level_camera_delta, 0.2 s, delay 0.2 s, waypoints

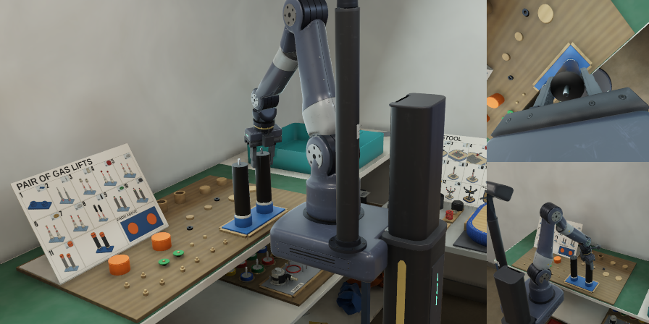R 27 574 1734, -8 98 19, 92 0 40, 50. Base. Camera 1589, -2 31 95, 100 6 0

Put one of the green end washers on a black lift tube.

R500500500500500500514 B500500500
